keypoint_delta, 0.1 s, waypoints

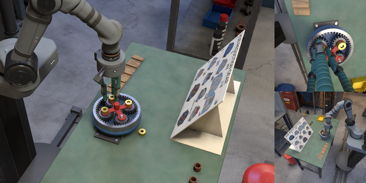R -62 1041 1047, 0 100 1, 96 0 28, 34. Base. Camera 1135, 2 70 72, 100 -3 0

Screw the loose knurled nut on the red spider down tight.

R500500500507500485494500514 B500501500
